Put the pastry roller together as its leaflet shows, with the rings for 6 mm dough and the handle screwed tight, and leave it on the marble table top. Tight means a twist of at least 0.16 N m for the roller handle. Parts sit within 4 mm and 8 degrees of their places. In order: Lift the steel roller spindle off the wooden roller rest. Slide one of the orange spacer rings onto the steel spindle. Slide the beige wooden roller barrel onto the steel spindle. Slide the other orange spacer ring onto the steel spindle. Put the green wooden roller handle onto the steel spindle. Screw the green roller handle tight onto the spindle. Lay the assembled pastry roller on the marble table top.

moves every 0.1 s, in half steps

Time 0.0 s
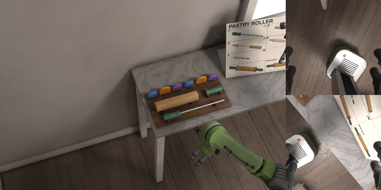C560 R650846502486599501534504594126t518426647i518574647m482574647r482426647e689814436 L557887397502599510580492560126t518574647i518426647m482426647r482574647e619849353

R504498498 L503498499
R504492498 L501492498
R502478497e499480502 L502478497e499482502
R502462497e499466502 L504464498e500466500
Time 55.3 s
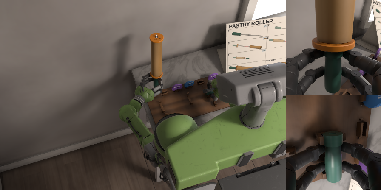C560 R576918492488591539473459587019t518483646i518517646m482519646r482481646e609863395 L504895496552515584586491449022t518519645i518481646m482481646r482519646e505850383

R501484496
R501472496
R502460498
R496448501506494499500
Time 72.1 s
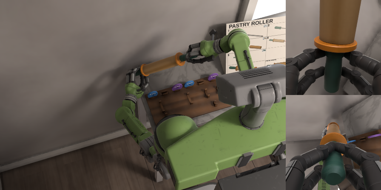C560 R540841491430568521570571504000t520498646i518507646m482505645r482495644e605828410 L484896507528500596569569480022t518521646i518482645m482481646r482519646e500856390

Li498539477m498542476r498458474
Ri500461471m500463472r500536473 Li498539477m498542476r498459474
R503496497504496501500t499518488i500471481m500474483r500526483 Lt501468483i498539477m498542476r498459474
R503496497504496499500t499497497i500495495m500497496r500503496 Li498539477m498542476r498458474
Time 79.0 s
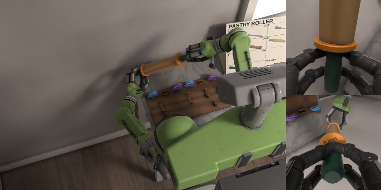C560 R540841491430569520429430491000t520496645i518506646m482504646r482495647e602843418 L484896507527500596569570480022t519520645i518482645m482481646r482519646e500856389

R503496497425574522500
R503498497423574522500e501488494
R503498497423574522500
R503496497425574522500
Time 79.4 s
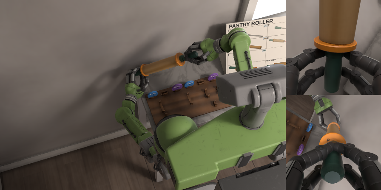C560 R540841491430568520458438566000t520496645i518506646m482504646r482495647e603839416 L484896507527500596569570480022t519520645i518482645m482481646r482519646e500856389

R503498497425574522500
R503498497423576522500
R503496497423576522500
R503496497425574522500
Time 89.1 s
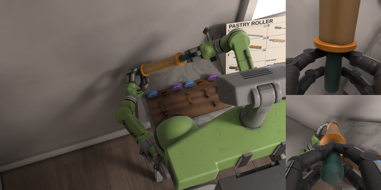C560 R540841492430568520568555550000t519496645i518505645m482504643r482494644e605828410 L484896507528500596569570480022t519520645i518482646m482481646r482519646e500856389

R503496497425576522500
R505496497443556516500
R505496497472526508500
hold
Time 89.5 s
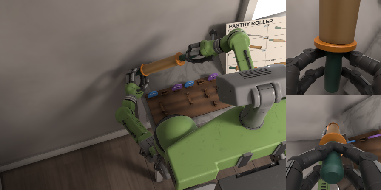C560 R540842492430568521570571504000t519496645i518505645m482504643r482494644e605828410 L484896507528500596569569480022t519520645i518482646m482481646r482519646e500856389

hold
R503494497502498498500t499526482i500461470m500466475r500535475
R503494497504496499500t499517489i500472481m500477485r500525484
R505494495502498500500t499498498i500496495m500499498r500503497
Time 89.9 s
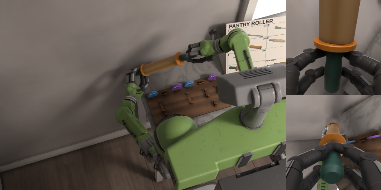C560 R540841492430568521571571505000t519495645i518505645m482504644r482493644e605828410 L484896507527500596569569480022t519520645i518482646m482481646r482519646e500856389

R505496495504496499500t499484502i500515501m500516503r500486502
R505494497533468491500t499483502i500519501m500520503r500484502
R505494497563440483500t499485502i500520502m500521503r500482503
R505498497574428479500t500494501i500512501m500516502r500492502
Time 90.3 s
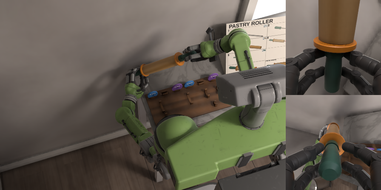C560 R540841491430568521568556546031t518477646i518524646m482524646r482477646e605830411 L484896507527500596569569480022t519520645i518482646m482481646r482519646e500856389

R503498497577424478500t500499500i500503500m500504500r500498500
R500498498577424476500i500498500m500498500r500501500
R500500498577426478500i500496500m500496500
R501500496577426478500m500497500r500501500
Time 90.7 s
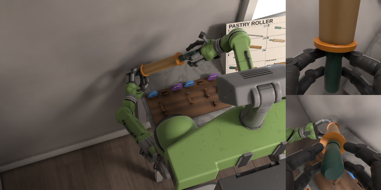C560 R540841491430568521531503595031t518477646i518524647m482524647r482477646e604834413 L484896507527500596569569480022t519520645i518482646m482481646r482519646e500856389

R503498497577426478500m500498500
R501496496577426478500
R503498497575426478500
R502498498575424478500
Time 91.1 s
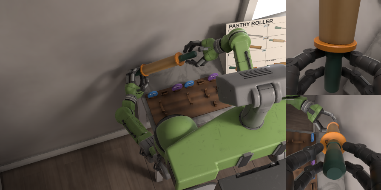C560 R540841491430568521473448581030t518477646i518523647m482523647r482477646e603838415 L484896507527500596569569480022t519520645i518482646m482481646r482519646e500856389

R500500498575426478500
R500500498577426478500
R501498496577426478500
R503496497575426478500
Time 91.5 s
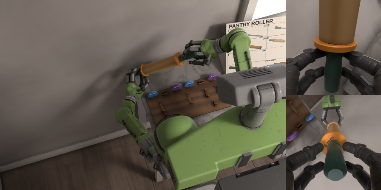C560 R540841491430568521433427515030t518477646i518523647m482523647r482477646e603842417 L484896507527500596569569480022t519520645i518482646m482481646r482519646e500856389

R503498497575426478500
R503498497577426478500
R500498498577426478500
R500500498577426478500
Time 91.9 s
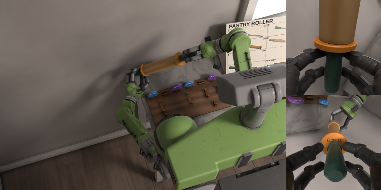C560 R540841491430568521436454439030t518477646i518523647m482523647r482477646e602845419 L484896507527500596569569480022t519520645i518482646m482481646r482519646e500856389

R501498496575426478500
R503498497575426478500
R503498497577426478500
R501498496577426478500
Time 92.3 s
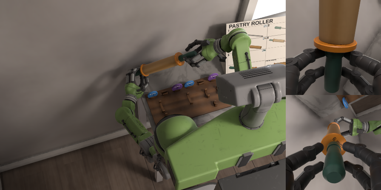C560 R540841491430568521473502404030t518477646i518523647m482523647r482477646e601848421 L484896507527500596569569480022t519520645i518482646m482481646r482519646e500856389

R500498498577426478500
R502498498575426478500
R503498497577426478500
R501498496577426478500
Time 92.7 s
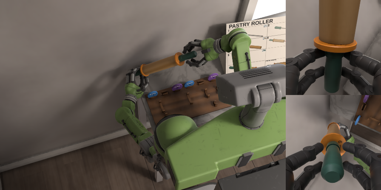C560 R540841491430568521537560429030t518477646i518523647m482523647r482477646e601850423 L484896507527500596569569480022t519520645i518482646m482481646r482519646e500856389

R503500497577426478500
R503498497577426478500
R500496498570430479500
R500498498544456487500
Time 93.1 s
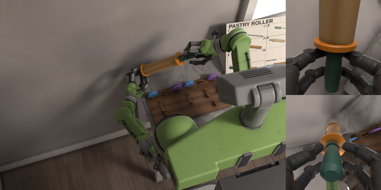C560 R540841491430568521569572496030t518477646i518523647m482523647r482477646e600852425 L484896507527500596569569480022t519520645i518482646m482481646r482519646e500856389

hold
R503498497
hold
Rt500502500i500497500m500497500r500502500
Rt500505500i500495500m500495500r500505500
Ri500495500m500495500
